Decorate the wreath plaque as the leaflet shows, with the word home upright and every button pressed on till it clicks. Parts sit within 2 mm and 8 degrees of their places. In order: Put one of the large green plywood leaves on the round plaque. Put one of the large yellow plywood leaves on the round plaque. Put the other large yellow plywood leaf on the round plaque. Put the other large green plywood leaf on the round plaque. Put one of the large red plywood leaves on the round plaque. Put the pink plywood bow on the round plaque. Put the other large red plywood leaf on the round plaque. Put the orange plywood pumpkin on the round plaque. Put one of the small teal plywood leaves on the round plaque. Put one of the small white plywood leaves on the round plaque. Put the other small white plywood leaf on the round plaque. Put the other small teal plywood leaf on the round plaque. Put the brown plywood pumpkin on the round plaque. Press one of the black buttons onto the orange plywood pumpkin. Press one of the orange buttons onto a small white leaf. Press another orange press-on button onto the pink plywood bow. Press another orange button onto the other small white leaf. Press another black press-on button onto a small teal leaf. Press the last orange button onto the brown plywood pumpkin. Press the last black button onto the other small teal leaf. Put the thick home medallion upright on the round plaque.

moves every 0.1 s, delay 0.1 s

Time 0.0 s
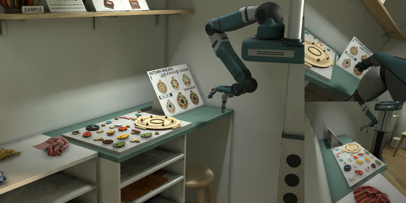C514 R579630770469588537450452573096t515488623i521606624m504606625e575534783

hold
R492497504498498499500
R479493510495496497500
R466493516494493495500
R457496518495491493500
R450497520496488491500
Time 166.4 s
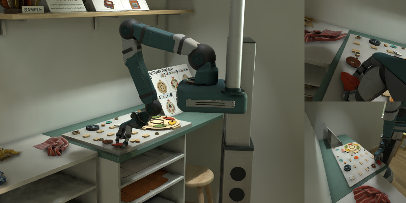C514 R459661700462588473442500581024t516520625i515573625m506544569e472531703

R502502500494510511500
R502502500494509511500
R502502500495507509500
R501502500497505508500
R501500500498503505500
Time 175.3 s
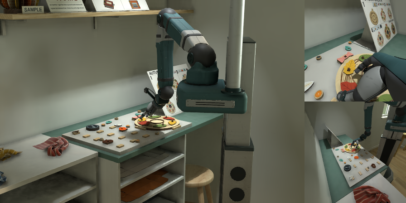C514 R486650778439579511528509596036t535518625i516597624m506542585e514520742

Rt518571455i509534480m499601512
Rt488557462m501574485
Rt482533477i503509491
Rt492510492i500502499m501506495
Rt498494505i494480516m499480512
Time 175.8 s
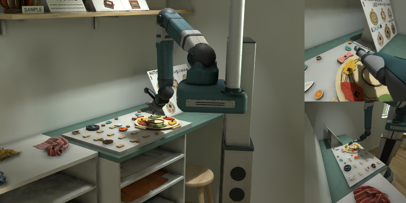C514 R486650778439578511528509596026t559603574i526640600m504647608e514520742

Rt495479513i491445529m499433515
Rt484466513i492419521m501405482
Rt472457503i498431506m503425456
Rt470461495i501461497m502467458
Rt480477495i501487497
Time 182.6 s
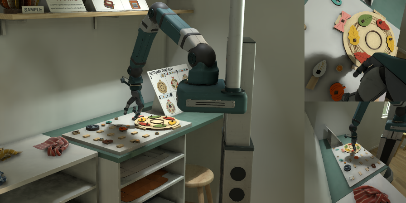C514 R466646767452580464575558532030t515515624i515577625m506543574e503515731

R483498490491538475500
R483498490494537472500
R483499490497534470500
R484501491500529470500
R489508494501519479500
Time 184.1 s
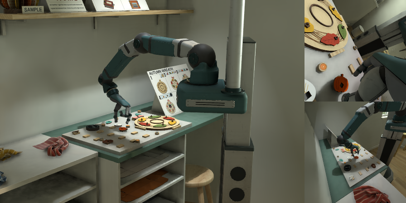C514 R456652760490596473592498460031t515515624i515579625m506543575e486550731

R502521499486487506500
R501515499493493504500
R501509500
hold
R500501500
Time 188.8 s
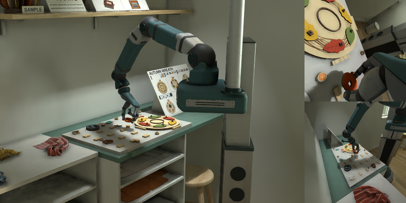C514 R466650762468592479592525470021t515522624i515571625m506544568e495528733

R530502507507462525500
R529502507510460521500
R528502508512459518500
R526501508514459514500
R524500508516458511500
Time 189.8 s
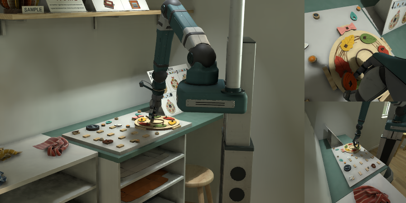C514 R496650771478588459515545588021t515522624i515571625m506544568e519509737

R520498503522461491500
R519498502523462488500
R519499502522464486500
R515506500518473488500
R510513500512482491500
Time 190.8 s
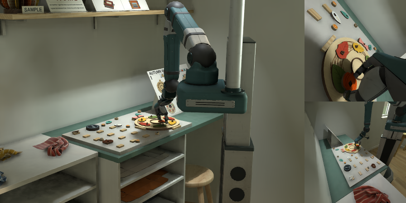C514 R510655774520598508441506581021t515522624i515571625m506544568e523513741

hold
R500503500
R500506499
R500506499
R500504500
R500502501
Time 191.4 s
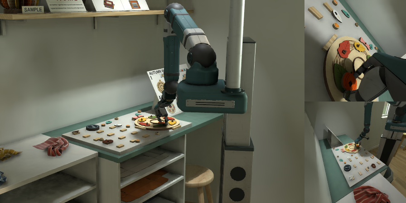C514 R510656774520598508441506581021t515522624i515571625m506544568e522515742

R500502501
hold
R500502500
hold
hold
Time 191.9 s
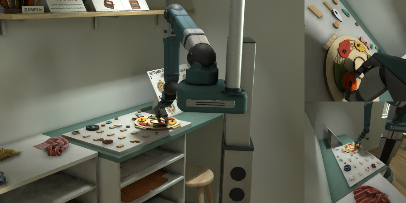C514 R510658774520598508441506581021t515522624i515571625m506544568e522516743

hold
Rt500502500i500498500
Rt500499500i500499500
Rt500498500i500502500
Rt500496500i500504500
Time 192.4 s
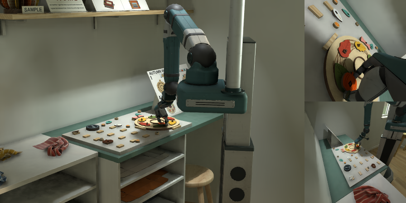C514 R510658774520598508441506581022t514521624i515572625m506544568e522516743

Rt500495500i500507500m500500502
Ri500507500
Ri501506500m500499504
Rt501499500m500499504
Ri500503500m500500503
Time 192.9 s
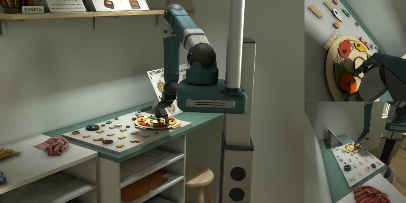C514 R510657774520598508441505581030t514516624i515579625m506543572e522516743

Ri500502500
Ri500501500
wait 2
R500496500i500500501
R500492500i500499501
R500493500i500498500
hold
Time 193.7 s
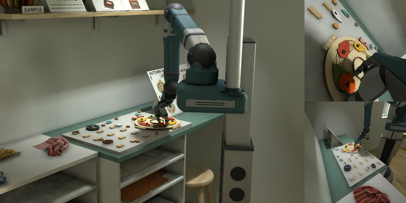C514 R510656774520598508441506581032t515516624i515580626m506544574e522514742

hold
hold
Rt504502500i500504500m500500502
Rt530517498i501519498m500499515
Rt549539486i505539491m498528545
Rt547559468i507549481m497581543
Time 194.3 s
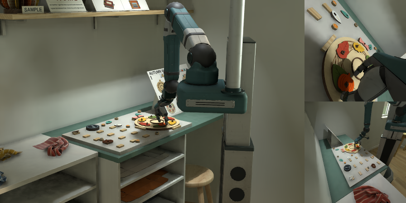C514 R510655774520598508441506581030t525519625i515585625m506543579e522514741

Rt519566455i509542476m499601512
Rt488554461i507524482m501575485
Rt488528479i504510490
Rt495508494i500499501m500507495
Rt500493506i494478518m499480512
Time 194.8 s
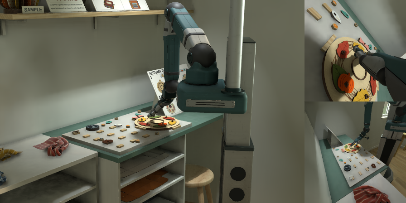C514 R510655774520598508441506581028t561601575i526641600m504647608e522514741

Rt493479513i491445529m499432515
Rt481466513i492421521m501404482
Rt469458502i497436507m503425456
Rt471465493i501465498m502467458
Rt480477495i501489498
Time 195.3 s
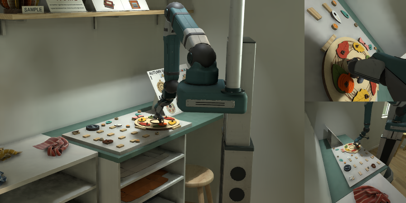C514 R510655774520598508441506581000t547576589i516574629m505560609e522514741

Rt491489498i500493498m500498493
Rt497497498i500491498m500500495
R499498500500500500500t498497497i501489497
R496494505t498498497i502487496m500500498
R489492517499501502500i502487496
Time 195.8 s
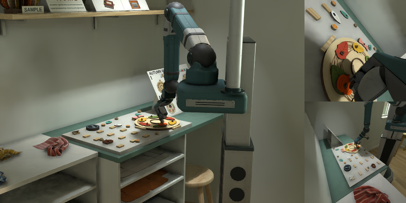C514 R510655775520598508441505581000t523546582i516557627m506544575e522513741

R478495533499503503500i502489496
R470497546499504505500i501494498
R466498552499505505500i500499500
R466498552499505505500i500502501
R465497552499505506500i499503501
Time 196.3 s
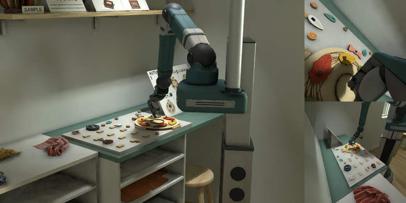C514 R498653793514599505445503584000t521544580i518543623m506543574e520515742

R464497552499505506500i500502501
R465498553499506506500
R466498551499506506500i500502501
R467498550499505505500
R472498542500504504500
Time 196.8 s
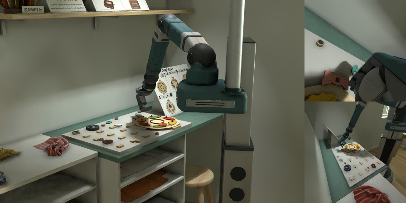C514 R479652819505600501454502589000t521544580i518547624m506543574e515528746

R480499529500503503500
R489499516501502503500
R496499506
hold
R500500500500500500500
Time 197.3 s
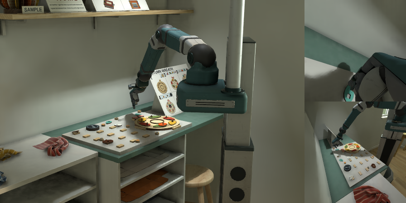C514 R469651832500600500458500591000t521544580i518547624m506543574e512539748

hold
hold
R500508500
R501516500
R501521500
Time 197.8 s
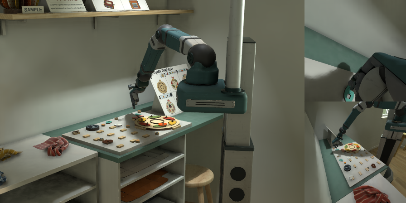C514 R469652833500600500458500591000t521544580i518547624m506543574e512540748

R500520500
R500515500
R500509500
R503504500
R505501500500501500500
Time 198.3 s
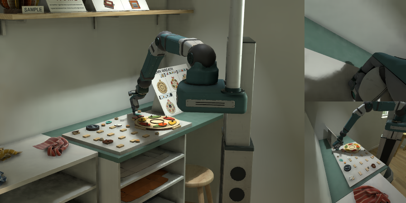C514 R470661833500600500458500591000t521544580i518547624m506543574e512548749

R507500500
R508500500500501500500
R509500500500501500500
R510499501500502500500
R511500502
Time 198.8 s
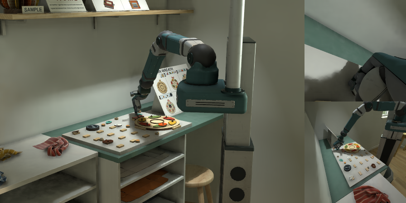C514 R473661833500600500460500592000t521544580i518547624m506543574e513547750

R511500502500502500500
R511500503500502500500
R511500503500502500500
R510500504
R510500504500502500500
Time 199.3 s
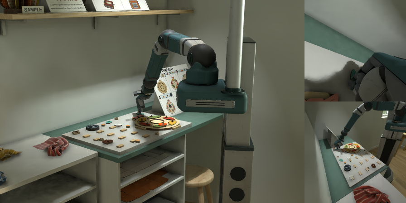C514 R479661834500600500463500593000t521544580i518547624m506543574e516546751

R509500504
R508500504500501500500
R507500503500501500500
R506500503
R502498501
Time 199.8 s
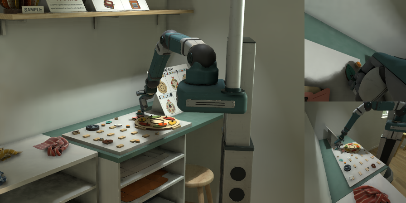C514 R483661836500600500465500594000t521544580i518547624m506543574e518546752

R498496499
R497489499
R499483499
R500478500
R500478500
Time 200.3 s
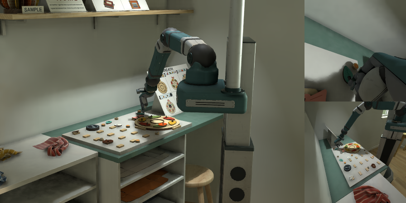C514 R483657836500600500466500594000t521544580i518547624m506543574e518543751

R500486500
hold
R500500499
hold
Ri499502500
Rt499500508i498510503
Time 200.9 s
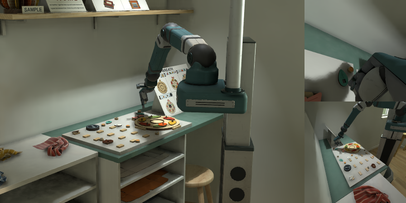C514 R483651836500600500466500594000t521544580i518547624m506543574e518538750

Rt498492529i497529505
Rt496469542i497545502
Rt496451533i500542499
Rt497453514i501532495
Rt499473501
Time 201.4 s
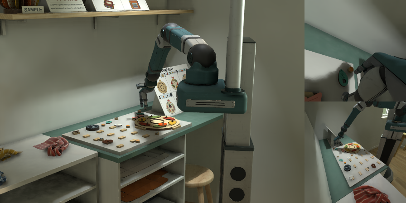C514 R483651836500600500466500594047t517507625i515594627m506543574e518538750

Rt499488498
hold
Rt499508501i499494502
R500500501500503502500t500512501i500489501
R499501502500507505500t500513500i500488501
R498503503500513510500t500510496i500489496
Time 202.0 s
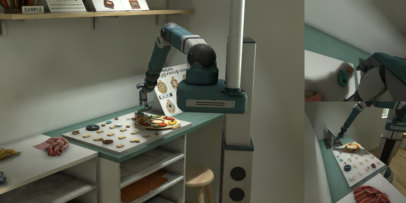C514 R483651836499600500467500594060t515496625i515599626m506543574e518538750

R498504504500518515500t500510490i500488488
R498505505500521518500t500512484i500487483
R497505506500522519500t501510486i501490487
R497505506499521519500t500505496i500500499
R497504505499519518500t500505498i501496499m500500498
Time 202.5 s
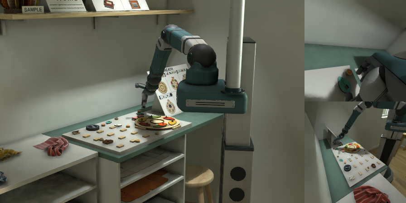C514 R480653839473596503498496600030t516515610i516577609m506543574e519540751

R498503503500514514500t500503498i500497498m501500500
R499502502500509509500t500501497i500498497m500500501
R500501501500505505500t500500499i500499499m500500501
Rt500503499i501495499m500500499
Rt501508498i502491497m500500497
